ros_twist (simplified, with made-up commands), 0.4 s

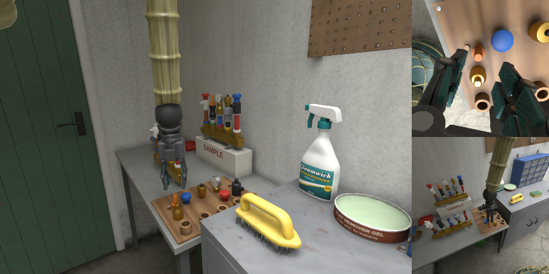R 600 -257 112, 0 0 -100, 29 -96 0, 46. Camera 16 -543 449, 92 27 -28, 27 -96 -4

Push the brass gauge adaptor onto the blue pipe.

twist: {linear: {x: -0.082, y: -0.042, z: -0.067}, angular: {x: 0.00, y: 0.00, z: 0.00}}
gripper: {position: 0.046}
